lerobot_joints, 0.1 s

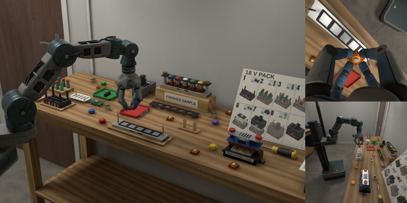R joints 59 -14 38 65 -1 77 -114, 483 -479 135, 0 0 -100, 34 94 0, 27, tips 0 -23 157, 23 0 157, 0 23 157, -23 0 157. Torso joints 588. Base. Camera -1097 -994 875, 89 23 -40, 25 -97 0
{"j1.pos": 59.2, "j2.pos": -14.1, "j3.pos": 37.8, "j4.pos": 64.9, "j5.pos": -0.9, "j6.pos": 77.3, "j7.pos": -114.2, "grip.pos": 17, "thumb_x.pos": 0.0, "thumb_y.pos": -23.3, "thumb_z.pos": 156.6, "index_x.pos": 23.2, "index_y.pos": 0.0, "index_z.pos": 156.6, "middle_x.pos": 0.0, "middle_y.pos": 22.9, "middle_z.pos": 156.7, "ring_x.pos": -23.0, "ring_y.pos": 0.0, "ring_z.pos": 156.7, "t1.pos": 587.5, "forward.pos": 0.0, "left.pos": 0.0, "turn_left.pos": 0.0}

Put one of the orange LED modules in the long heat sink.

{"j1.pos": 59.4, "j2.pos": -14.0, "j3.pos": 38.0, "j4.pos": 64.2, "j5.pos": -0.2, "j6.pos": 77.4, "j7.pos": -115.1, "grip.pos": 8, "thumb_x.pos": 0.0, "thumb_y.pos": -17.5, "thumb_z.pos": 154.1, "index_x.pos": 13.3, "index_y.pos": 0.0, "index_z.pos": 152.2, "middle_x.pos": 0.0, "middle_y.pos": 12.2, "middle_z.pos": 151.7, "ring_x.pos": -12.3, "ring_y.pos": 0.0, "ring_z.pos": 151.8, "t1.pos": 587.5, "forward.pos": 0.0, "left.pos": 0.0, "turn_left.pos": 0.0}
